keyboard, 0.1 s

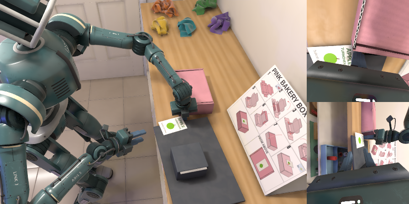R -74 854 576, 74 37 56, 30 -93 22, 33. L 121 897 704, 12 98 15, 99 -14 8, 0. Base. Camera 917, -2 74 67, 100 3 0

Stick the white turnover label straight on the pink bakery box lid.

L> a2
